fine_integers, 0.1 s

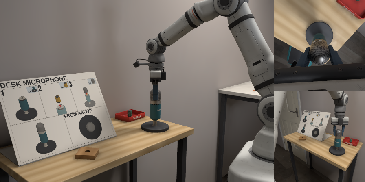R 576 -97 952, 0 0 -100, 45 -89 0, 46. Camera -43 1060 1236, 52 -83 -19, -85 -53 0
57599,-9699,95210,30543,7262,-4,4623

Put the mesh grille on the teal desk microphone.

57616,-9703,95093,30540,7252,-4,6147
